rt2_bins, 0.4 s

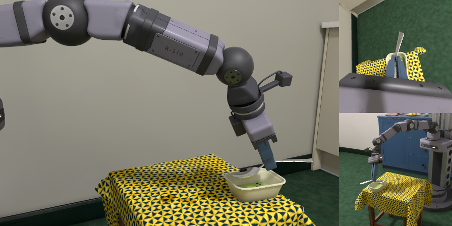R 767 24 533, 45 32 -83, -1 -93 -36, 7. Camera 462 -618 805, 11 97 -23, 99 -11 0

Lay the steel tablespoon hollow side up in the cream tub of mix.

0 129 128 115 129 128 131 241
